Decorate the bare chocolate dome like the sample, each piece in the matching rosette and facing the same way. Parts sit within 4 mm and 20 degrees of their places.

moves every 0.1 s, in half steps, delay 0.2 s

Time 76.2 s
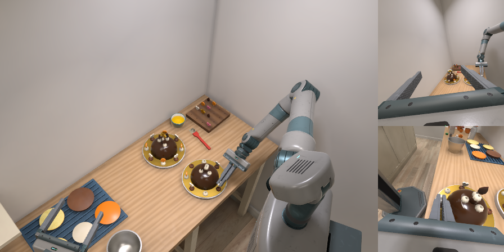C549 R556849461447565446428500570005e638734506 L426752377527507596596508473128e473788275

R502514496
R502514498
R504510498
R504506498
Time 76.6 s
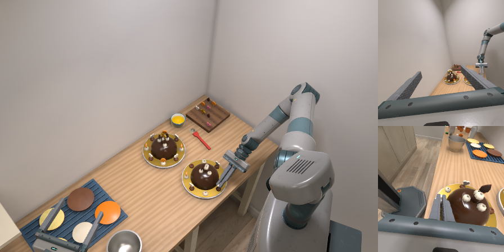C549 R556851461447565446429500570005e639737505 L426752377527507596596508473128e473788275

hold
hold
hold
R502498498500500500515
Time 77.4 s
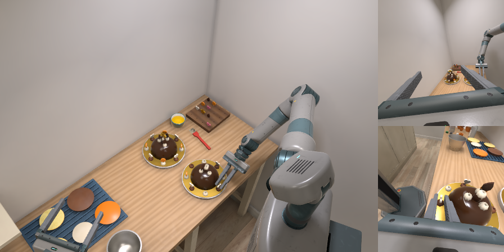C549 R556853461447565446429500570020e640739505 L426752377527507596596508473128e473788275

hold
hold
Re508506496
hold
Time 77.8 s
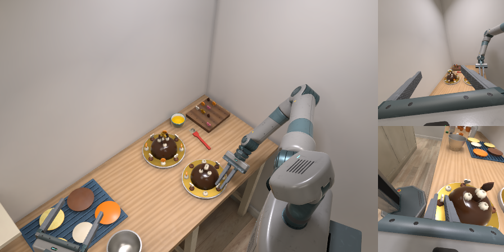C549 R556853461447565446429500570020e640739505 L426752377527507596596508473128e473788275

Re514514491
Re518512491
Re525518487
Re529520485
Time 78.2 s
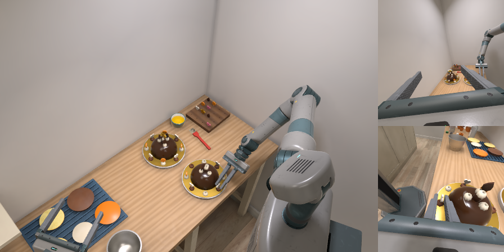C549 R556853461447565446428500570020e641739504 L426752377527507596596508473128e473787275

Re529524483
Re531526480
Re537532476
Re539534474
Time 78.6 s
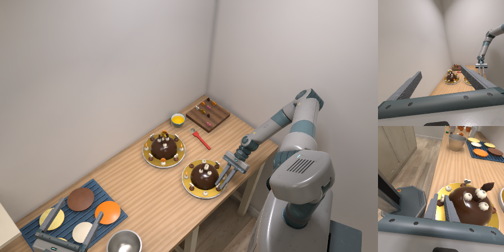C549 R556853461447565446428500570020e644742502 L426752377527507596596508473128e474787275

Re543538470
Re544546464
Re548552458
Re550560452
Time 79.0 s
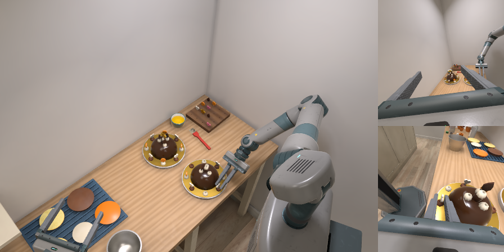C549 R556853461447565446428500570020e650747498 L426752377527507596596508473128e474787275

Re547568446
R502498498e547574440
Re543580434
Re539586428
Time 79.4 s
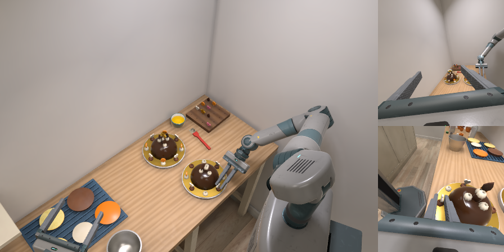C549 R556853461447565446428500570020e658755491 L426752377527507596596508473128e474787275

Re532592422
Re526596417
R500498498502500500500e516600413
Re508588424
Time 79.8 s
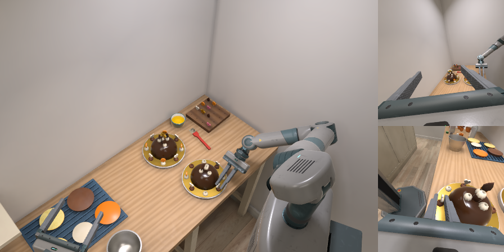C549 R556853461447565446428500570020e665768480 L426752377527507596596508473128e473787275

R502500498
R502500498
hold
hold
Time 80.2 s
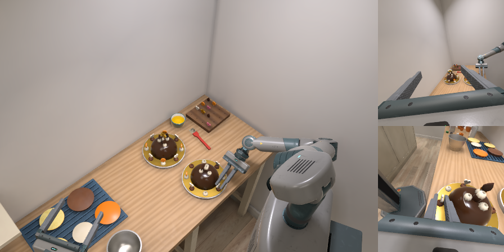C549 R556853461447566446428500570020e667781468 L426752377527507596596508473128e473787275

hold
R502496498
R504484502
R508466508
R515436519500504500500
